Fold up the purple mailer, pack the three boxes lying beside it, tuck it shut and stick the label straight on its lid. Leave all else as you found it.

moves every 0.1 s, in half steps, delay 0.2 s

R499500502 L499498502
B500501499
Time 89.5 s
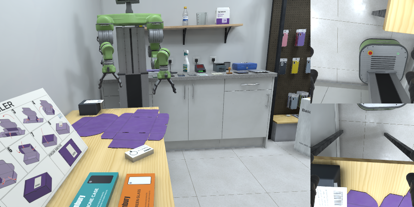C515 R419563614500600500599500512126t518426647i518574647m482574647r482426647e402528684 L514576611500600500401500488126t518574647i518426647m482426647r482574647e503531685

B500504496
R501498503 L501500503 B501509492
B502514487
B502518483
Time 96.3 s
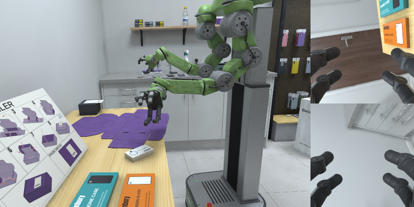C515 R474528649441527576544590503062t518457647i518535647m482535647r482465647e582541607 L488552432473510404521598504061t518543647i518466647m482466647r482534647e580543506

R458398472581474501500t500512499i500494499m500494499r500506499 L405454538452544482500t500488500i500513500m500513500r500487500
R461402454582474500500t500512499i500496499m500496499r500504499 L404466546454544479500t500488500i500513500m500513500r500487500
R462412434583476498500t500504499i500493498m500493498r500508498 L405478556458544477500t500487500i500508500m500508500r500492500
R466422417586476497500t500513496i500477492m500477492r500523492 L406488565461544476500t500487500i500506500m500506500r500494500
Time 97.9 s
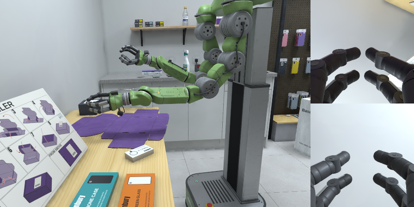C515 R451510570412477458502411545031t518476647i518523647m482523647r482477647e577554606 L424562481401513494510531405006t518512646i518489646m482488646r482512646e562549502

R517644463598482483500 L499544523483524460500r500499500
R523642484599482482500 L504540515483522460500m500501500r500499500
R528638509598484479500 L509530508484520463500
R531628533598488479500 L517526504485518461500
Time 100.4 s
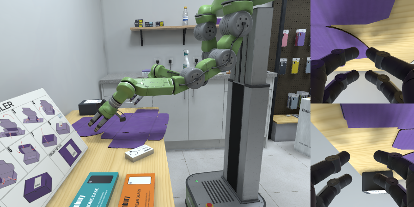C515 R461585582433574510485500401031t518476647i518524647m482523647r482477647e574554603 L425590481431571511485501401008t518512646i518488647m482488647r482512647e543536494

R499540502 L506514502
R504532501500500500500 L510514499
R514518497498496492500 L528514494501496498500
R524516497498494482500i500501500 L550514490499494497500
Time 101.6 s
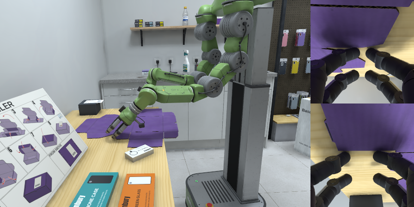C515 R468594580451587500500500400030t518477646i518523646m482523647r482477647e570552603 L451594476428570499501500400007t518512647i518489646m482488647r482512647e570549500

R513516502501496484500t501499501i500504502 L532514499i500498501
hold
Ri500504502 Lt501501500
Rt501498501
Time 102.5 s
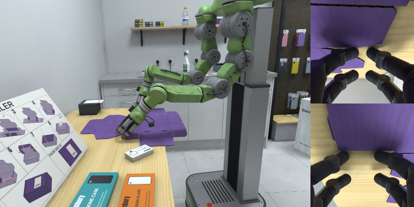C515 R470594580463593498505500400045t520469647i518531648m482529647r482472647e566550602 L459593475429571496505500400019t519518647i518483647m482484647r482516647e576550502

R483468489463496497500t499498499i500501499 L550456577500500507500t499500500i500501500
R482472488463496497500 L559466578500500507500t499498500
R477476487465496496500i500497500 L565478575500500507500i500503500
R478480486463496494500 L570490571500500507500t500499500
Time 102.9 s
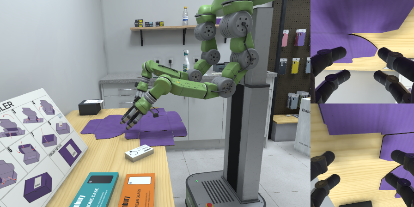C515 R467586577465591478507479403073t519456647i518545647m482543647r482457647e562548603 L467582487427568496506500400039t519527647i518472647m482475647r482526647e590550507

R478484486463496494500 L573498568500502507500
R479486484463496494500 L578506564500502507500
R479488484464496493500 L581512562500500507500
R480492487464496493500 L581516559501500506500
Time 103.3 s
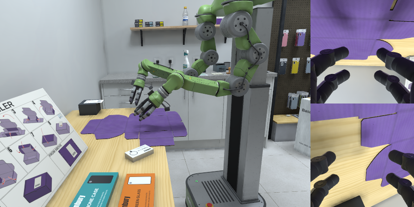C515 R462582573469583453508453412071t519457646i518544647m482543647r482457647e555547606 L482580503423564496505500400036t518526647i518474647m482474647r482526647e609549509

R480496487464494493500 L583520556501500506500
R478498486465494491500 L583524553499502504500
R479502484465494491500 L583528553499502504500
R479506484465494491500 L577528547499500504500
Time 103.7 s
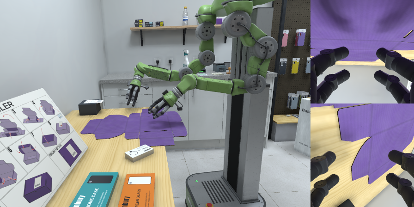C515 R458580569475570434508433426071t519457646i518543647m482543647r482457647e550545608 L497583513421561495506500400036t518526647i518474647m482474647r482526647e623546505

R479508484466494489500 L549518528
R478510486466494489500 L518506509
R478514486466492489500 L502502501502500501500
R480514487468492491500 L500500500
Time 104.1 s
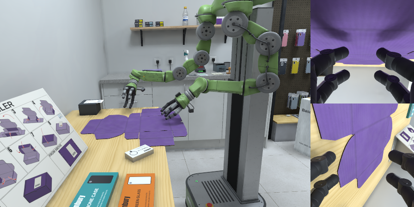C515 R452581565485550415505414449071t519457646i518543647m482543647r482457647e537542611 L512588523419559495506500400036t518526647i518474647m482474647r482526647e631543490

R488506492482496495500
hold
R506498499500500500500
hold
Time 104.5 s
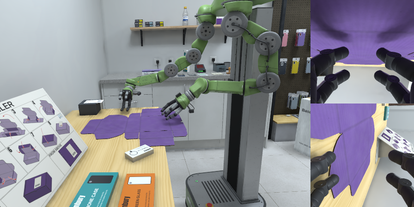C515 R449583562491534406502406466071t519457646i518543647m482543647r482457647e527537613 L512589523419559496506500400036t518526647i518474647m482474647r482526647e631543491

hold
R500500500
hold
hold
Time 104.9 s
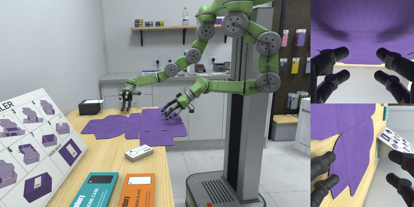C515 R449583562491534406502406466071t519457646i518543647m482543647r482457647e527537613 L512588523419559496506500400036t518526647i518474647m482474647r482526647e631543491

hold
L503500499
hold
hold
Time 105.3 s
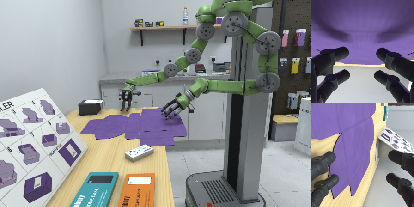C515 R449583562491534406502406466071t519457646i518543647m482543647r482457647e527537613 L512589523419559496506500400036t518526647i518474647m482474647r482526647e631543491

hold
R501504503 L507516504
R499510504e494496501 L509530508e497516491
R498512506 L508534506
R499512504 L503526502
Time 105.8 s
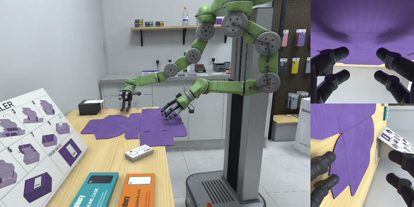C515 R449584563491534406502406466071t519457646i518543647m482543647r482457647e526537613 L513591523419559496506500400036t518526647i518474647m482474647r482526647e631544490

R501506503 L504518501
R502502494
R503500459 L503502499i500499500
R507498421
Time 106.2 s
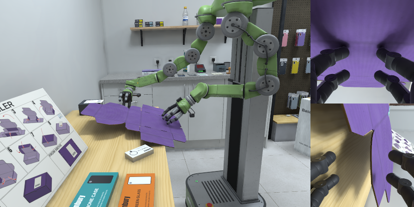C515 R448586563491534406502406466071t519457646i518543647m482543647r482457647e525537613 L513595524419558496506500400035t518526647i518475647m482474647r482526647e630545489

R509498400
R508496402 L501500498
R504488440 L501486498
R501480481 L494472498i500499501
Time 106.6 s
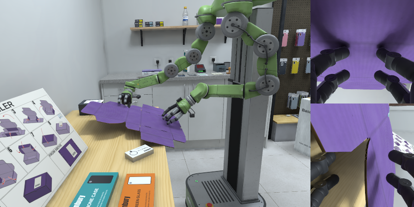C515 R449586546492534406502406466071t519457646i518543647m482543647r482457647e527539605 L513595524419558496506501400036t518526647i518474646m482474647r482526647e630545489

R502486501 L473472501
L452480499
L442486497i500501500
L442490497
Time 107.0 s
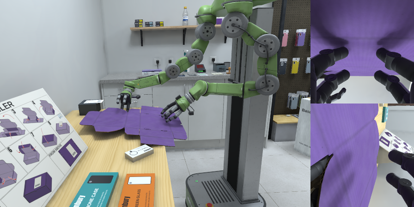C515 R450584541491534406502406466071t519457646i518543647m482543647r482457647e528539604 L510591523419559496506500400037t518526647i518473647m482474647r482526647e629545491

Rr500501500 L456504497
R504496501501500503500t500503500i500497500m500497500r500503500e497496501 L471516497e474524517
R513488502498498513500t500507500i500490499m500490499r500510499 L487518498
R525482502495494526500t500523496i500468493m500468493r500532493 L497518501
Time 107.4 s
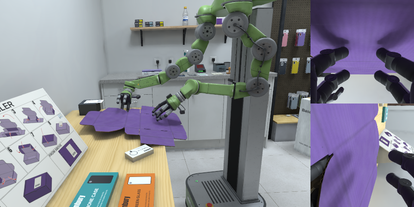C515 R449584541491534406502406466070t519457646i518543647m482543647r482457647e529539604 L498591523419559496506500400036t518526647i518474647m482474647r482526647e621551500

R531478504492492530500t500535490i500453483m500453483r500547483 L503522499i500499500
R532480502492492530500t500527492i500466488m500466488r500534488 L503528499
R533480501493492532500t500489503i500521506m500522506r500477506 L502534497i500497501
R535478502492490533500t500491504i500526512m500523509r500473509 L502536497t501499500
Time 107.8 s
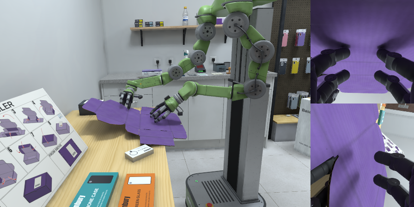C515 R454580542490529405521407470013t519478643i518507637m482509639r482491639e536543605 L497592523418558496506501400035t518527646i518476645m482474647r482526647e620552500

R537476503494488534500t500486503i500529509m500529507r500469507 Li500496502
R537482503495488533500t500498501i500510502m500508502r500493501
R538486504497488534500t500499500i500506500m500502499 Lt502499501i500496503
R540488505497488534500t500503500i500502500m500498499r500504499 Li500495503
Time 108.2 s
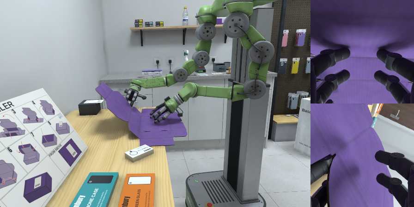C515 R461575543491522403547415476052t518462648i518530647m482534647r482463648e543547606 L496593523418557496506501400035t517527646i518476645m482474647r482526647e620552500

R541492503499488533500t500505500 Lt502498501
R541496503499488533500t500506499 L502530497i500494503
R543498504501488534500t500507499 Lt503499500
R543502504502488533500t501507498 Lt503499500i500494504
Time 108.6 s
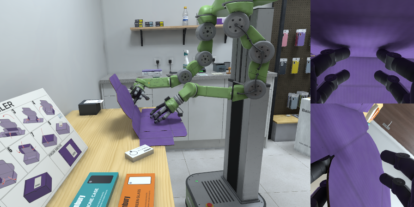C515 R469572544493519402567428481056t518461648i518533647m482533646r482466647e549550606 L496593523418557496506501400034t517526647i518476645m482474647r482526647e620552500

R540506505504488534500t501508498
R540508505504488534500 Li500493503
R540512505507490533500t501507499
R539514507507490533500
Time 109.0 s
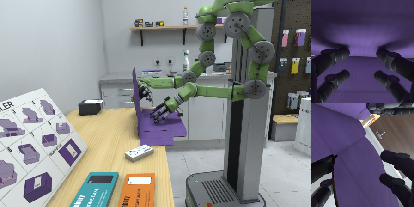C515 R478572544496519402585448487052t518465647i518533647m482533646r482467647e557552606 L496593523418557496505501400035t518526647i518475647m482474647r482526647e620552500

R539518507508490534500
R537522506508492534500 Lt502499500
R533524505508492534500t500504499
R531526504508494534500
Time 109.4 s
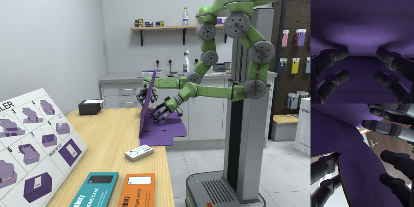C515 R487574546498523403596473491049t519468647i518533647m482533646r482467647e565555607 L496593523418557496506501400036t519526647i518474647m482474647r482526647e620552500

R530528506508494534500t500503499
R527530506508494532500
R515522503507498519500t500503499 Li500495501
R503512502504500505500t500503499
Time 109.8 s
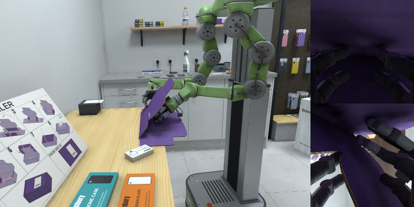C515 R495579546495528404600503496049t518468646i518533647m482533646r482467647e575557607 L496593523418557496506501400036t519526646i518474647m482474647r482526647e620552500

hold
R496502502501500496500m500500501
R484492499498502484500
R471482497494504472500t501503500
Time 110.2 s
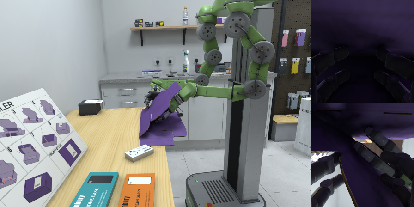C515 R496581547494530405599510497049t518468646i518533647m482533646r482467647e576557607 L496593523418557496506501400036t519526646i518473647m482474647r482526647e619552500

R461476498492504468500t501502500
R459478497492506468500m500500499 Lt502499501
R457482496494506469500 Li500496501
R456486494494506469500t500499500
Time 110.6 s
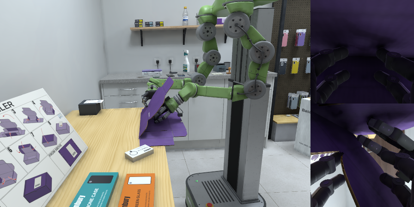C515 R490577546497526404599491494047t519469646i518533647m482533647r482467647e568556607 L496593523418557495506500400036t519526646i518473647m482474647r482526647e619552500

R453490495494506469500
R453496495495508468500 Lt501500501
R453500495495508468500t500499501
R456502502496508471500
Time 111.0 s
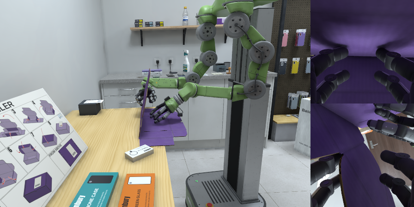C515 R481573545498522403594468491049t519468646i518533647m482533646r482467647e558553607 L496593523418557495506500400036t519525647i518473647m482474647r482526647e619552500

R465498534497506483500 Li500497501
R477492571499502494500t499500500
R489486592
R497484594503500499500t500504499i500497500m500498500r500503500 Lt502501500
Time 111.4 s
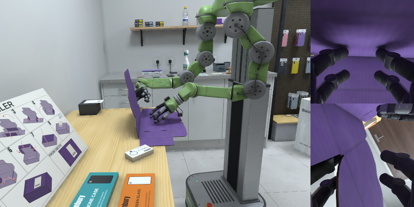C515 R474573548497520402587453488050t519467647i518533647m482533646r482467647e552551607 L496593523418557495506500400036t518525647i518473646m482474647r482526647e619552500

R493498572511504491500t500509500i500492500m500492501r500501500
R483514547518510481500t500513500i500488500m500489501
R480522530521512476500t500512500i500488500m500488500r500499500 Li500496502
R479522524524514475500t500513500i500488500m500487500
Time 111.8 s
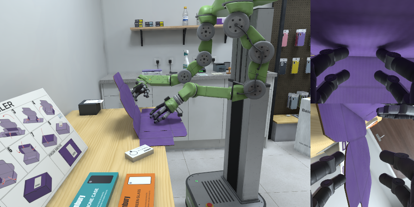C515 R472571568496525403585449483039t518473647i518528647m482529647r482468647e549549613 L496593523418557495506500400036t518526647i518474646m482474647r482526647e619552500

R478522522523516477500t500506500i500493500m500489500
R481522518523516477500t500505500i500495500m500494500
R481522514523516477500t500504498i500495498m500495498r500506499
R479520510522518478500t500515493i500479491m500480490r500523494
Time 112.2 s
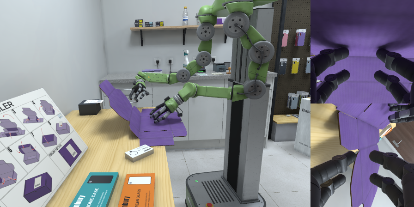C515 R468577573491541409571439466014t518486647i518516647m482515647r482467647e548548614 L496593523418557496506501400036t518526646i518474646m482474647r482526647e619552500

R481522507522520478500t500501500i500498500m500498500r500504500
R481522504522520478500t500496502m500503502r500504501 Lt503500501
R481522499521522480500r500503503
R481522497519522482500r500510501 Li500495503
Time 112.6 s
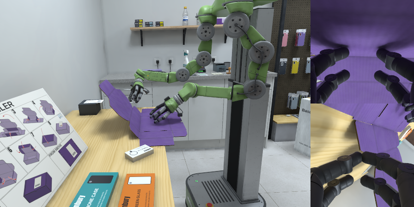C515 R464582576488557418554435447000t518492645i518508644m482505644r482479645e547546613 L496593523418557496506501400036t518526646i518474646m482474647r482526647e619552500

R481522492519522482500t500503499i500495499m500496499r500506499
R482522488519524482500t500516493i500478489m500478489r500519491 Li500495502
R482522483521526483500t500499500i500501500m500501500r500504500
R484522484519524486500t500495502m500507503 Lt503499500
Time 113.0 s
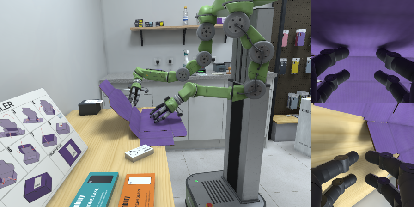C515 R460586576484570430535437430003t518490646i518509646m482509646r482485646e546546610 L496593523418557496505500400035t518526647i518475647m482474647r482526647e620552500

R489514488511514491500i500507503 Li500494502
Rr500499501
hold
hold
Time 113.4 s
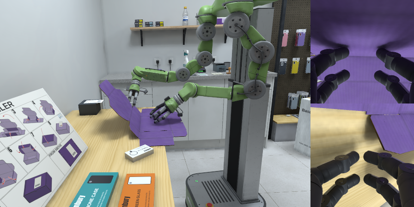C515 R458590573482578440519443420007t518488647i518511646m482511647r482488646e545545608 L496593523418557496505500400036t518526647i518474647m482474647r482526647e620552500

Lt502500500
hold
R494504498
hold
Lt502500500
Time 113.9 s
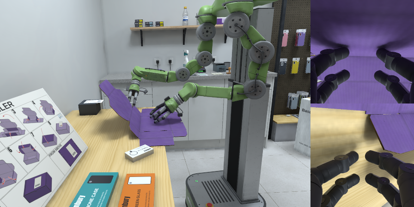C515 R457590573482578440520443420008t518488647i518512647m482512647r482488646e545545608 L496593523418557496505500400036t518526647i518474647m482474647r482526647e620552500

Li500494502
hold
R499504494 L505532496499500494500i500493502
R495512468500502500500 Lt503499500
R495522439
R519516457503502499500
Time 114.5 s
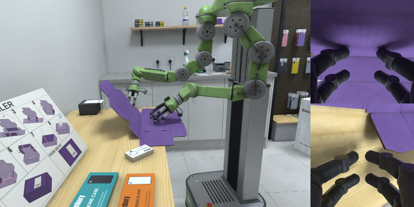C515 R457591572482578440519443420008t518488647i518512647m482512647r482488646e545545607 L496593523418557496505500400036t518526647i518475647m482474647r482526647e619552500

R549506495
R564494505503500499500 Lt502499500i500493502
R565486493
R556482477
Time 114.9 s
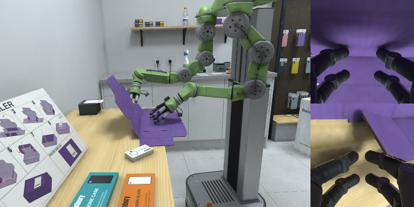C515 R463593566481579441518444419008t518488647i518512647m482512647r482488646e553548606 L496593523418557496504500400036t519526646i518474646m482474647r482526647e619552500

R548486467i500501500
R539496456501500498500 Li500492502
R532508449503500495500
R538508451507500490500
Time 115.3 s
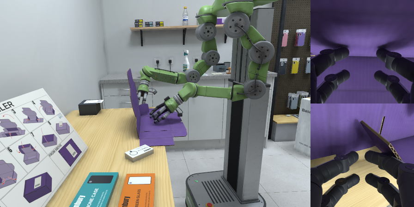C515 R476589561481579442518445419007t518488647i518511647m482512647r482488646e563550604 L496593523418557496505500400036t519526646i518474646m482474647r482526647e619552501

R546502456509502482500
R536500454513502480500
R516502448518502481500m500504501
R498504453523502484500
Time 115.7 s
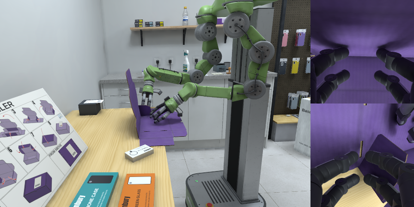C515 R485590551488584447512448415008t518488647i518512647m482510646r482488646e565549602 L496593523418557496505500400036t519526646i518474646m482474647r482526647e619552501

R490506464528502490500
R487506469529500493500m500503500
R487506469531500494500
R480514469528502497500m500503501
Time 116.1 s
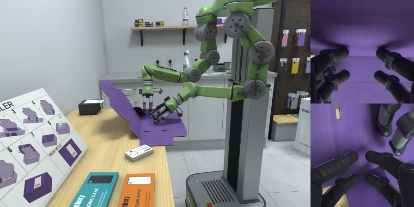C515 R485591542496593463507464407008t518488647i518512647m482511646r482488646e556544595 L496593523418557496505500400036t519526646i518474646m482474647r482526647e619552500

R471520471524502499500
R478516483514500500500
R492502494 Lt502500501
R509476504
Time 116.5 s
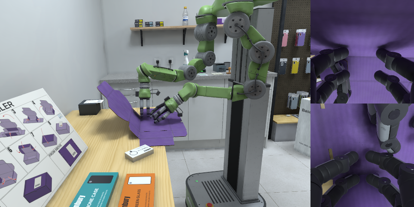C515 R481593536498598482505482402008t518488647i518512647m482512646r482487646e548540586 L496593523418557496505500400036t519526646i518473646m482474647r482526647e619552501

R525442509e519500511 Le503500499
R536418522e524494514
R537410532501500498500t500498500i500502500m500502500r500498500 L507528497t502503501i500491502m500498500r500502500e503502499
R523422556511500495500t500492500i500508500m500507500r500492500 L507496497t502509501i500486502m500493500r500507500e506504499
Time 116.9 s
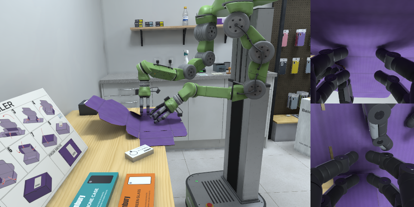C515 R485585538497598483505483402008t518488647i518512647m482514647r482488647e551539588 L496593523418557496505500400036t519525646i518473646m482474647r482526647e619551500

R505440578520500492500t500488500i500512500m500511499r500487500 L504458501t502511501i500485501
R494450592522500493500t500490500 L489428519502500487500t501510500
R492460598519500496500m500506500 L481424540501502474500t499502500i500502499
R487466602513500499500i500503500 L476430551501504467500t498498499i500507499
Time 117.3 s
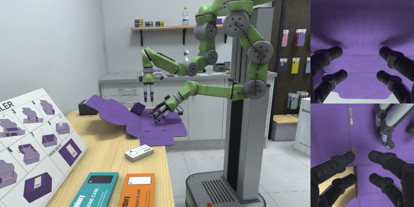C515 R488570551500600491505491400026t518479647i518521647m482521647r482479647e553531591 L496587523420560496505500400057t520534648i518461648m482469647r482532647e617551501

R480474605507500500500 L474440553499504466500i500507499
R476482604 L474450553499504466500
R472488604 L473458552500504464500
R470492603501500498500 L473468552502506465500
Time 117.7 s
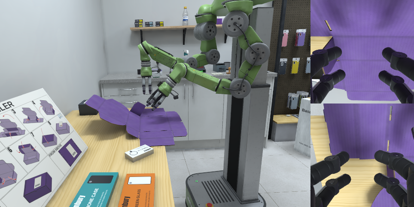C515 R484563573500600499505499400034t518475647i518525647m482525647r482475647e553527597 L491574534436577498503499400052t519533647i518466647m482467647r482533647e596550509

R467494600499500497500 L471478550502506465500
R463498598497502493500 L473490547501504467500
R462502597498502489500 L474496545501504469500
R460504596499500487500 L484498530502504479500
